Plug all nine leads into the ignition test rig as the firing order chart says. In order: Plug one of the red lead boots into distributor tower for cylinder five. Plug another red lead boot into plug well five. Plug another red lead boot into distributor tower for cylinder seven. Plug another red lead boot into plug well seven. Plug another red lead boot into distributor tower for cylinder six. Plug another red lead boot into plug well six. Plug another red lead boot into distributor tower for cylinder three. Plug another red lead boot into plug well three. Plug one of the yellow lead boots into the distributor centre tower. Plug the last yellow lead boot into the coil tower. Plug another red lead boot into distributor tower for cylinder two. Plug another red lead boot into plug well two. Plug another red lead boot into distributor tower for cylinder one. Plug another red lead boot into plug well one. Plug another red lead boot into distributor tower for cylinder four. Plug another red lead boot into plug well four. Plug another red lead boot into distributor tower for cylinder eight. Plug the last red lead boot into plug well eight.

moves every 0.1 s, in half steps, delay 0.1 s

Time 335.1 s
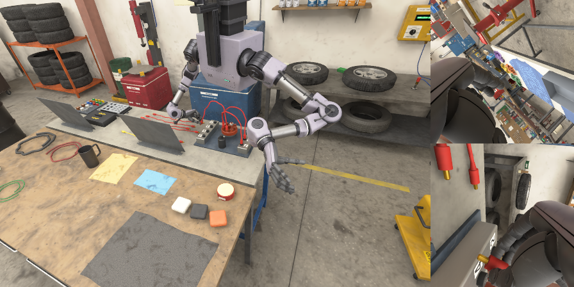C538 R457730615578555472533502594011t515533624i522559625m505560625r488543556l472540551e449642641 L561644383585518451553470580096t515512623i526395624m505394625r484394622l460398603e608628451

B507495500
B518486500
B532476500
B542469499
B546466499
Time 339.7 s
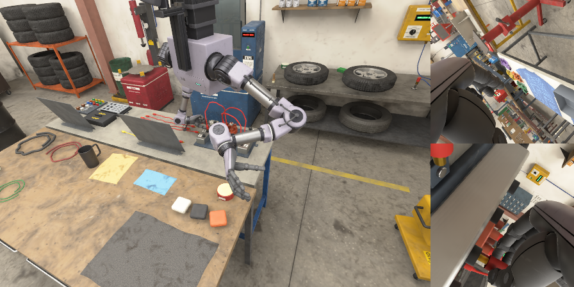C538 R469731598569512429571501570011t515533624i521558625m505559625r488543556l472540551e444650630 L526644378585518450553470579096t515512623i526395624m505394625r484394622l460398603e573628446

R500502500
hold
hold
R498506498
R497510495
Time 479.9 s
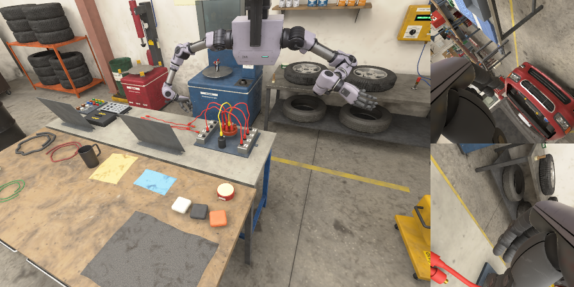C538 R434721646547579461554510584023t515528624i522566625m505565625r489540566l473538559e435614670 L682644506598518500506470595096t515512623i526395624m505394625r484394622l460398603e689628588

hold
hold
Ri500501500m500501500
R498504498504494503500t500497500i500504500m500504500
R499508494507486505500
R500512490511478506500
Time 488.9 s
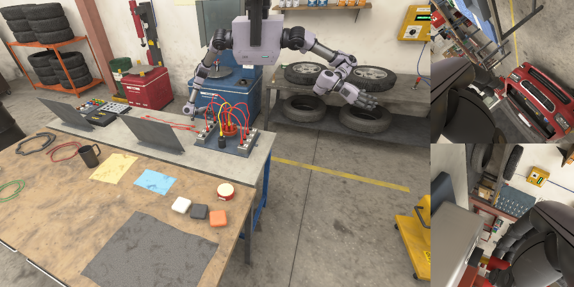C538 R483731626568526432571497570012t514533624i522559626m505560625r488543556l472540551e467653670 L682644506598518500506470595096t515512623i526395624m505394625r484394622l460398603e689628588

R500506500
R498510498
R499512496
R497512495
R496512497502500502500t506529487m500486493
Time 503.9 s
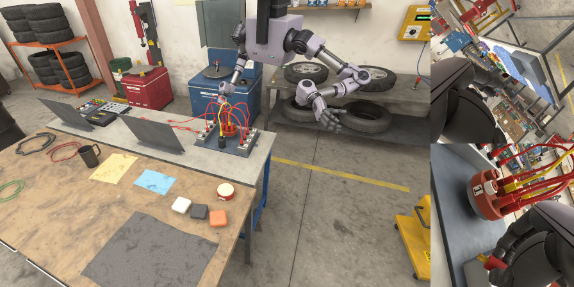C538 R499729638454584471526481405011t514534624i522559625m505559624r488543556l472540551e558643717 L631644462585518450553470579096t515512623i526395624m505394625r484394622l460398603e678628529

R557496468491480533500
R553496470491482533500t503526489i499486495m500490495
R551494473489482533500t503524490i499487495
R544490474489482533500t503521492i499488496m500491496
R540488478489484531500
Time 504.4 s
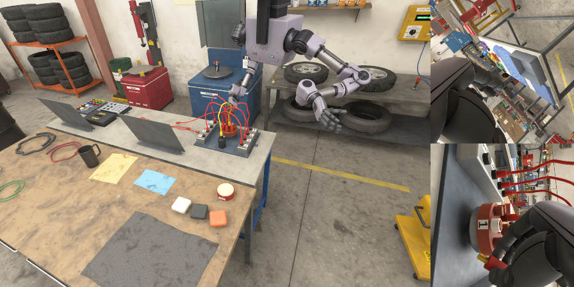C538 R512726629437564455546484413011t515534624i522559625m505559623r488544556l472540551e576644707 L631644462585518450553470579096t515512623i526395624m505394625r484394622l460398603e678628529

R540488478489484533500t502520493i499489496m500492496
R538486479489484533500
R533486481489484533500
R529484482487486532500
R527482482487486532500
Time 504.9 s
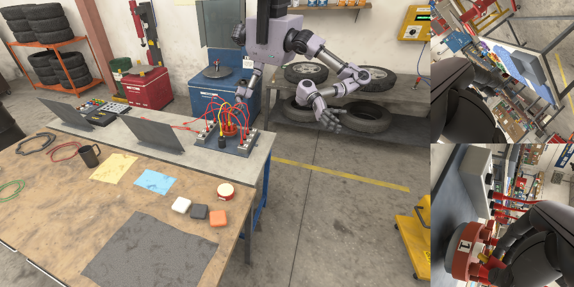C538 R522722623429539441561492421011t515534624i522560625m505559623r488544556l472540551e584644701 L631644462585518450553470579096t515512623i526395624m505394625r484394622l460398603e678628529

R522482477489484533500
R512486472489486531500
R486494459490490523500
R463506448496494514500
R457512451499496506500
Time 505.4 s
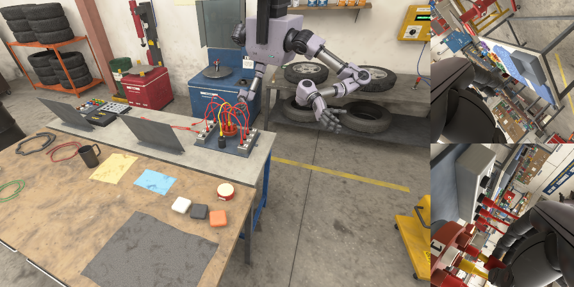C538 R523718615429515431570502428011t515534624i522560625m505559623r488544556l472540551e582650695 L631644462585518450553470579096t515512623i526395624m505394625r484394622l460398603e678628529

R467514465t502523491i499487495m500491496
R482510483t502526489i499486494m500490495
R493504493500500500500t503529487i499484493m500488494
Rt503526489i499486494m500490495
Rt502519493i499489496m500492496
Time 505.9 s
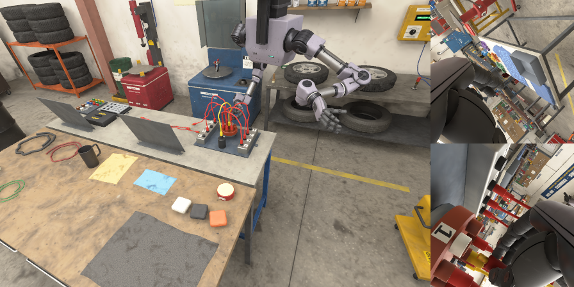C538 R518720608430514430571503429010t515534624i522559625m505559623r488544556l472540551e579654692 L631644462585518450553470579096t515512623i526395624m505394625r484394622l460398603e678628529

hold
hold
Rt502521492i499488496
Rt501520493i499489496
hold
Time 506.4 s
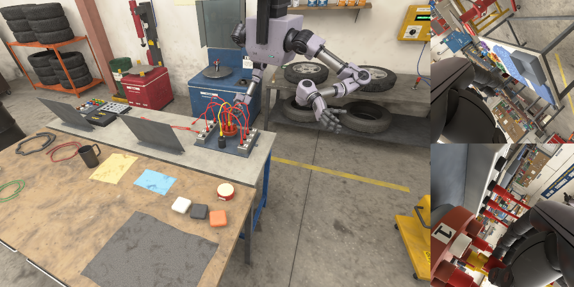C538 R518720608430514430571502429010t515534624i522560625m505559623r488544556l472540551e579654692 L631644462585518450553470579096t515512623i526395624m505394625r484394622l460398603e678628529

R500504502499500504500
R502510502500500510500t502521491i499488495
R504514503500500510500t501520493i499489496m500493497
R502516500
R500516500
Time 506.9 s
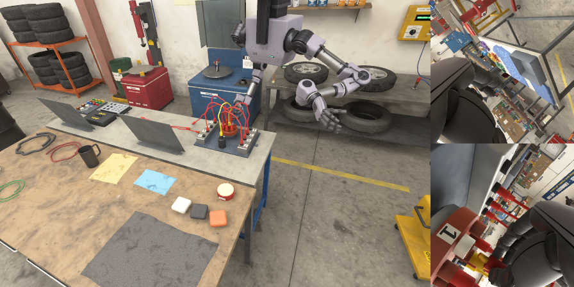C538 R518722609429510430570506429011t515534624i522560625m505559623r488544556l472540551e578655691 L631644462585518450553470579096t515512623i526395624m505394625r484394622l460398603e678628529

R500516500t502523491i499487496m500491496
R500514500t503526489i499486495m500490495
Rt502524490
Rt503526489i499486494
Rt504528487i499484493m500488494
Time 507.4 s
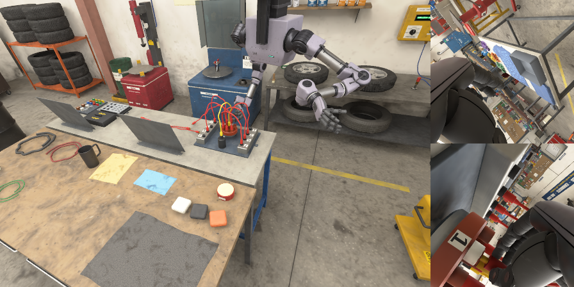C538 R518725609429510430570506429010t514534624i522559625m505559623r488544556l472540551e577657689 L631644462585518450553470579096t515512623i526395624m505394625r484394622l460398603e678628529

hold
R500504502t504530487i499483493m500486493
R499506504
R497508504
hold
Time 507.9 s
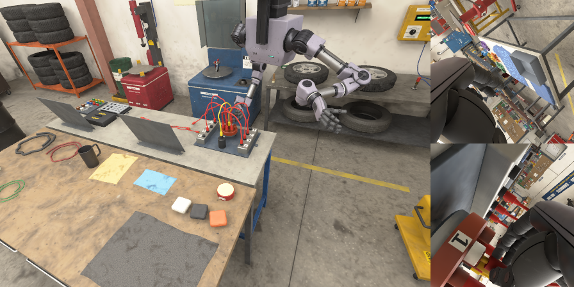C538 R518725609429509430570506429009t514535624i522559625m505559623r488544556l472540551e577657689 L631644461585518450553470579096t515512623i526395624m505394625r484394622l460398603e678628529

R500506502
R500504502
hold
hold
R500500500500500500500
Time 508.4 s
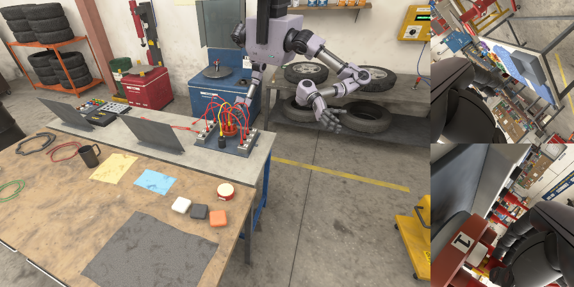C538 R518726609429509430570506429009t514535624i522559625m505559623r488544556l472540551e576657689 L631644462585518450553470579096t515512623i526395624m505394625r484394622l460398603e678628529

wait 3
Rt502518493i499490496m500491496
Rt500503499i500498499m500498499
Rt500499500i500501500m500501500
hold
Ri500501500m500501500
Rt500500499m500501500
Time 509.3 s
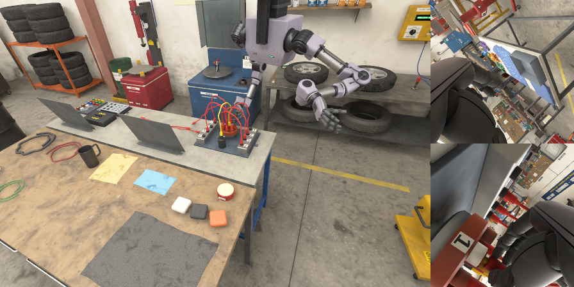C538 R518726609429509430570506429014t514532624i522561625m505560623r488544556l472540551e576657689 L631644462585518450553470579096t515512623i526395624m505394625r484394622l460398603e678628529

Rt500497500i500504500m500504500
R500500500t500494500i500505500m500506501r500498504l500499503
Rr500497506l501498505
Rt501498500m500503501r500497507l501498506
Rm500500501r500499505l500499505
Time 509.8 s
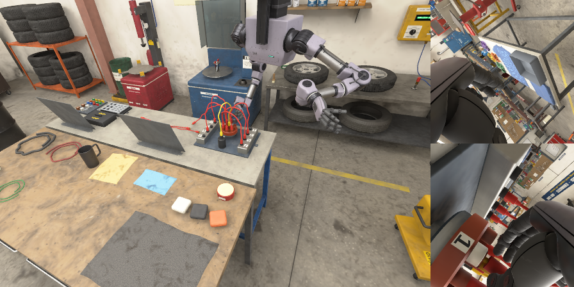C538 R518726609429509430570506429025t514526624i522566625m505566624r489541561l473538555e576657689 L631644462585518450553470579096t515512623i526395624m505394625r484394622l460398603e678628529

R501502504m500500501r500500504
R505502507l500500502
R507502509
R507500507500500498500r500500501
R505498505500500490500
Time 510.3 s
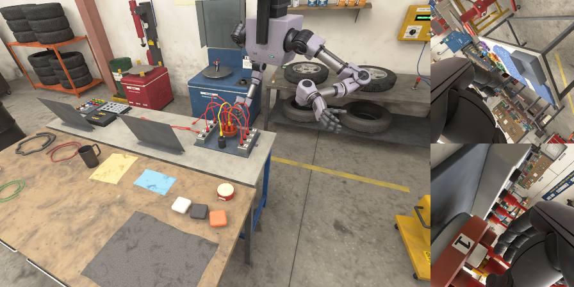C538 R519726610429510430570506429025t515527624i522567625m505566625r489540566l473538559e577656690 L631644462585518450553470579096t515512623i526395624m505394625r484394622l460398603e678628529

R506498503498500486500
hold
hold
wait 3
R498500500500500498500
hold
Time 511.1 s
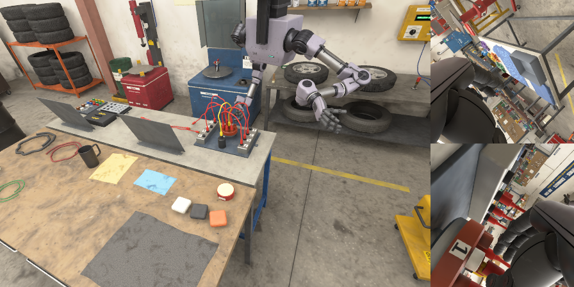C538 R520726611430514430571501429025t515527624i522567625m505566625r489540566l473538559e577656690 L631644462585518450553470579096t515512623i526395624m505394625r484394622l460398603e678628529

R498498500500500500500
hold
R500500500
hold
R493498491501500492500
R486494484504500484500
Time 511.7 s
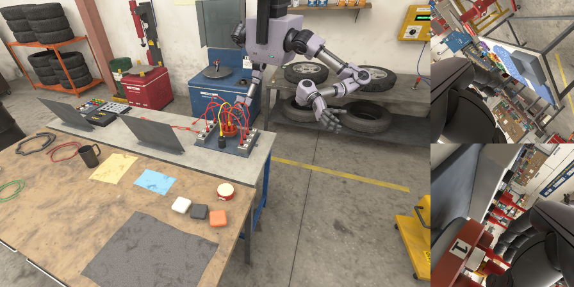C538 R519726611430515430571500429025t515527624i522567625m505566625r489540566l473538559e577656691 L631644462585518450553470579096t515512623i526395624m505394625r484394622l460398603e678628529

R483494481504500486500
R488498488
R495500493
hold
hold
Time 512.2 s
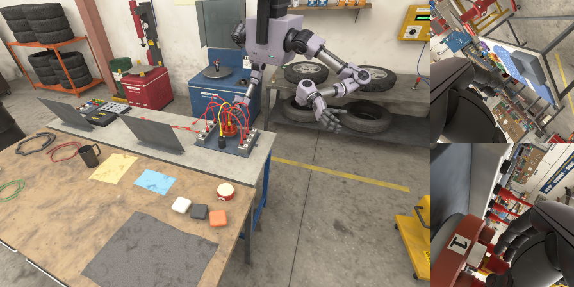C538 R517726607431521430571496429025t515527624i522567625m505566625r489540566l473538559e576657690 L631644462585518450553470579096t515512623i526395624m505394625r484394622l460398603e678628529

hold
Rt500502500i500497500m500497500
Rt500504500i500495500m500495500
Ri500495500m500495500
Rt500501500i500495500m500495500
Rt500499500i500495500m500495500
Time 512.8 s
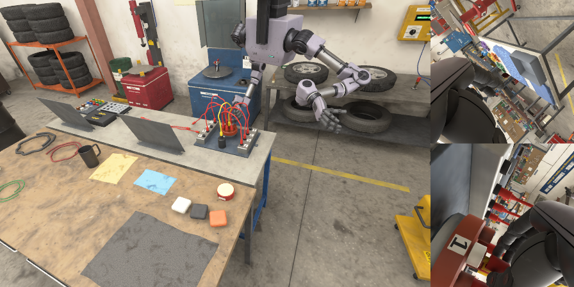C538 R517726607431521430570496429017t515529624i522561625m505560625r489540566l473538559e576657690 L631644462585518450553470579096t515512623i526395624m505394625r484394622l460398603e678628529

Ri500495500m500495500
Rt500501500i500499500m500499500
Rt501512497i500495498m500496498r500500499l500500499
Rt502524493i499490496m500491495r500500497l500500498
Rt503532487i499484493m500486492l500500497
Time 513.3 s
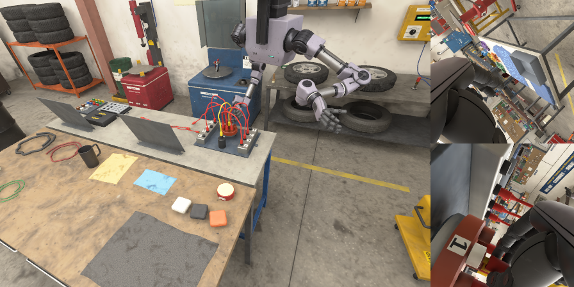C538 R517726607431521430571496429013t515530624i521558625m505557625r489540565l473538558e576657690 L631644462585518450553470579096t515512623i526395624m505394625r484394622l460398603e678628529

Rm500486492r500500497
R500500500t504531487i499483493m500485492r500500497l500500498
Rl500500498
Rr500500497l500500498
hold
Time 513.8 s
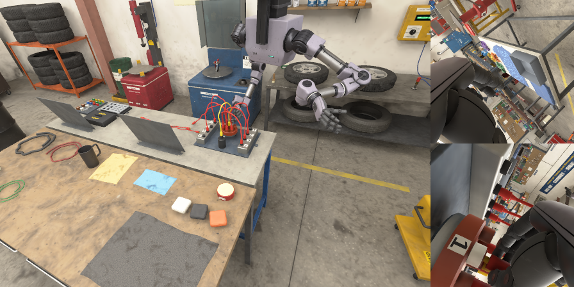C538 R517726607431521430571496429011t515532624i521558625m505557625r489540560l473538555e576657690 L631644462585518450553470579096t515512623i526395624m505394625r484394622l460398603e678628529

R502502500500500502500m500485493r500501497l500501498
R504506503496500512500
R503510505494500515500
R503512505r500501498l500501498
R501514506
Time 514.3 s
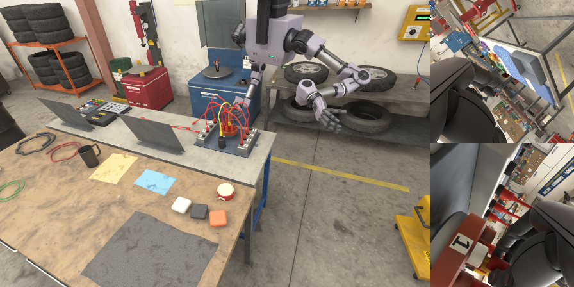C538 R517726608430513430571499430011t514532624i521558625m505557625r488542557l473539552e575658689 L631644461585518450553470579096t515512623i526395624m505394625r484394622l460398603e678628529

R499518508
R498520510
R500520510
R500518512
R500514512
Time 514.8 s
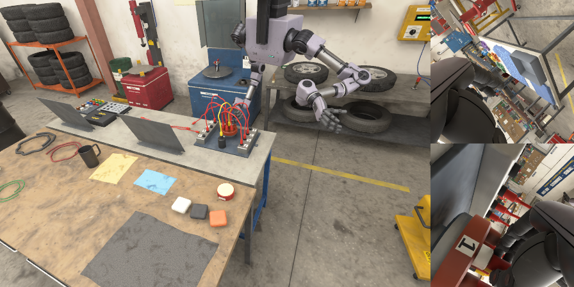C538 R517728608430513429571499430011t513533624i521559626m505558626r488542556l472539551e574659688 L631644461585518450553470580096t515512623i526395624m505394625r484394622l460398603e678628529

R501510508
R502500502504502501500
R504494501
R502496500
R502496500
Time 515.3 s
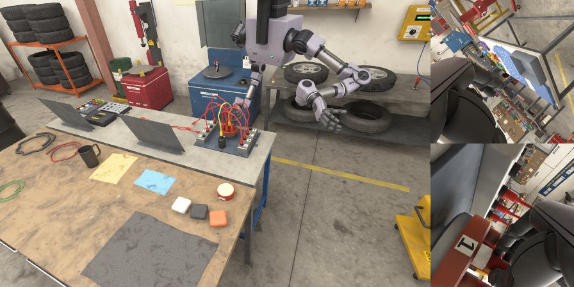C538 R517727608430514430570500429011t515532624i521559626m505558626r488542556l472539551e575658688 L631644462585518450553470579096t515512623i526395624m505394625r484394622l460398603e678628529

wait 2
Rt501519493i499489496m500490495
Rt500503499i500498499m500498499
Rt500499500i500501500m500501500
hold
Ri500501500m500501500
Rt499500500i500501500
Rt500497500i500504500m500504500
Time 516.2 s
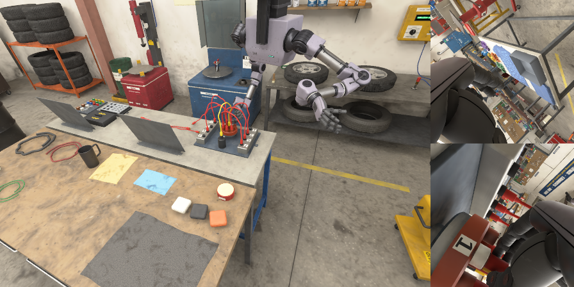C538 R517727608430514430570500429016t515529624i522561626m505560626r488542556l472539551e575658688 L631644462585518450553470579096t515512623i526395624m505394625r484394622l460398603e678628529

Rt500495500i501505500m500507499r500499504l500499503
Rt500496500r500498506l501498505
Rt499500500m500503500r500498506l501498505
R505498505t500502500r500499506l500499505
R516490517
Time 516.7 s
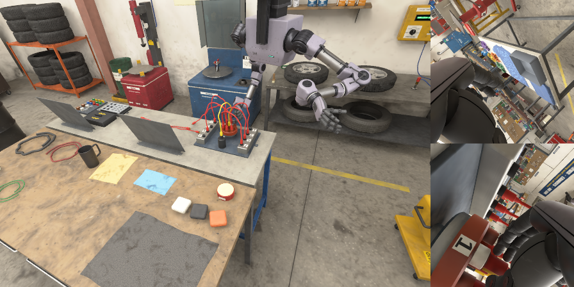C538 R517727608430514430570500429025t515526624i522566626m505566626r489540563l473537557e576658689 L631644461585518450553470579096t515512623i526395624m505394625r484394622l460398603e678628529

R531482533t500502500m500499499
R551478552t500501500r500500501l500500501
R553480567502494500500
R532486582506482503500
R499492585510472503500
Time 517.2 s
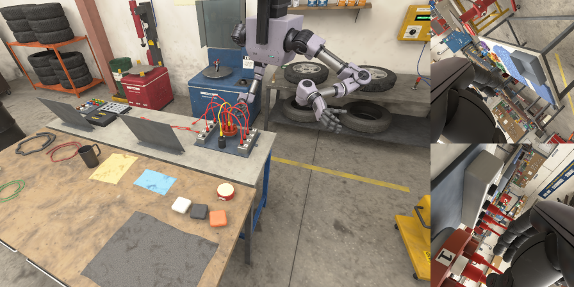C538 R528722622433515427574502433023t515528624i522566626m505565625r489540566l473537559e580648699 L631644461585518451553470580096t515512623i526395624m505394625r484394622l460398603e678628529

R477496582514466504500
R467500572516464504500
R462500565515466506500
R458500560514466504500
R456500560516464504500
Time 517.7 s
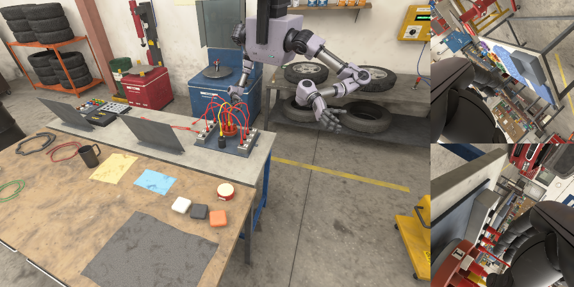C538 R521722640458523412591512460023t515528624i522566626m505565625r489540566l473537559e558642718 L631644462585518451553470579096t515512623i526395624m505394625r484394622l460398603e678628529

R453498558516466504500
R453496556516466504500
R453496554517466505500
R451496553517466505500
R451494555517466505500
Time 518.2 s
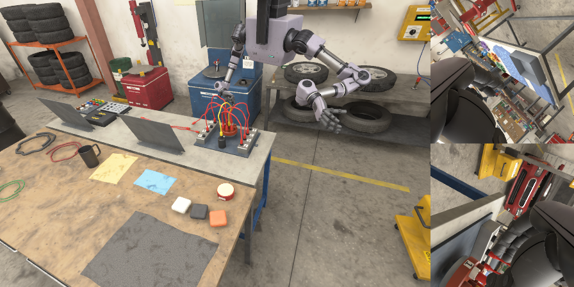C538 R510722655486536408598519493023t515528624i522566626m505565625r489540566l473537559e533635727 L631644462585518451553470579096t515512623i526395624m505394625r484394622l460398603e678628529

R451494553517466505500
R452492551517466507500
R452490551517466507500
R452488551519466505500
R451488553519466505500
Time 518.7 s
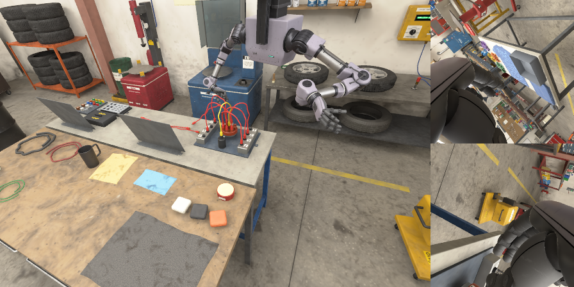C538 R498720669512551415594522526023t515528624i522566626m505565625r489540566l473537559e513627727 L631644462585518451553470579096t515512623i526395624m505394625r484394622l460398603e678628529

R452488551519468507500
R456488550519468507500
R456486550519468507500
R454486552519466507500
R453484554519466507500
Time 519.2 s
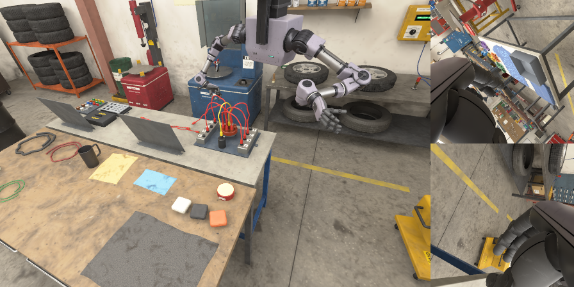C538 R487717684531565431580521556023t515528624i522566626m505565625r489540566l473537559e498619725 L631644462585518451553470579096t515512623i526395624m505394625r484394622l460398603e678628529

R456484550517468507500
R463488543517472507500
R471490534514478504500
R480492523510484503500
R490496513
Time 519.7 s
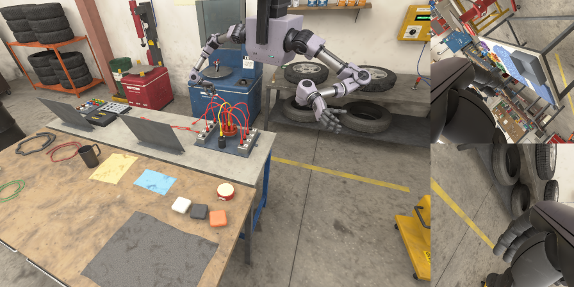C538 R478714695542575448564516575023t515528624i522566626m505565625r489540566l473537559e491614722 L631644462585518451553470579096t515512623i526395624m505394625r484394622l460398603e678628529

hold
hold
hold
B502501500
B508503500
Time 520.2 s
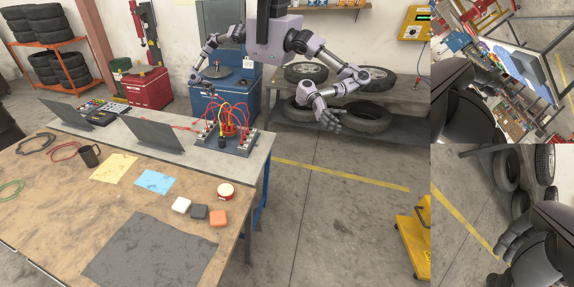C538 R478714695542575449564515576023t515528624i522566626m505565625r489540566l473537559e491614722 L631644461585518450553470579096t515512623i526395624m505394625r484394622l460398603e678628529

B518506500
B529511500
B540515500
B549518500
R498500498 B556520500
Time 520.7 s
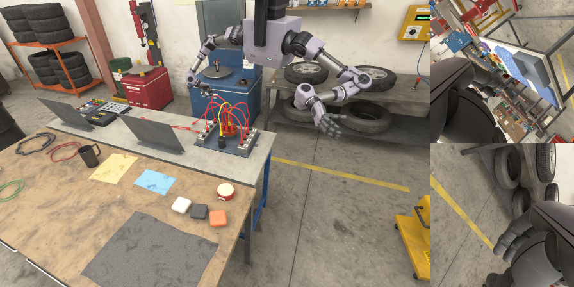C538 R471714679542575449564516575023t515528624i522566626m505565625r489540566l473537559e483614706 L623644446585518450553470579096t515512623i526395624m505394625r484394622l460398603e670628513

B560522500
B562523500
B563523500
B563523500
B560522500
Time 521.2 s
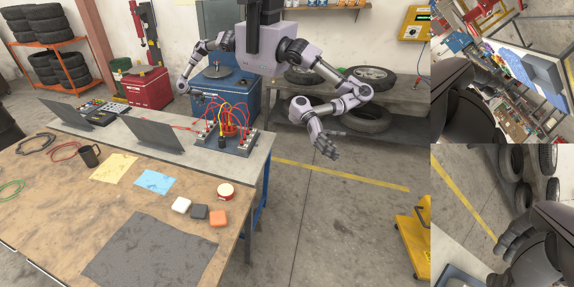C538 R456714647542575449564516575023t515528624i522566626m505565625r489540566l473537559e469614674 L608644414585518450553470579096t515512623i526395624m505394625r484394622l460398603e656628482

B555520500
B549518500
B540514500
B530511500
B519507500
